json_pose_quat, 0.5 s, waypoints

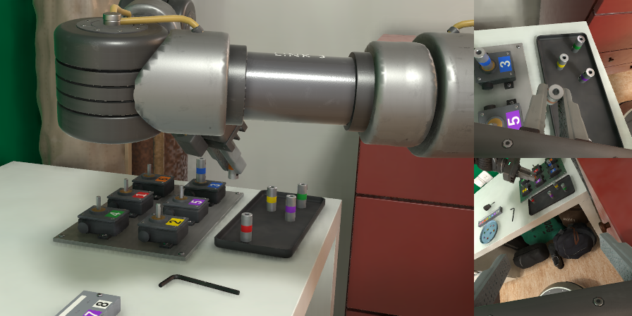R 451 78 1021, -8 81 -59, 93 -16 -34, 110. L 392 587 823, 58 -35 -73, -51 -86 1, 15. Camera -583 427 1098, 95 15 -26, 16 -99 3
{"right": {"position": [0.451, 0.078, 1.021], "rotation": [0.395, -0.726, -0.515, -0.226], "gripper": 0.110}, "left": {"position": [0.392, 0.587, 0.823], "rotation": [0.099, 0.899, -0.243, 0.350], "gripper": 0.015}}

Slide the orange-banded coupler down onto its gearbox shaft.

{"right": {"position": [0.452, 0.078, 1.020]}, "left": {"position": [0.466, 0.709, 0.823], "rotation": [0.041, 0.926, -0.103, 0.360], "gripper": 0.000}}
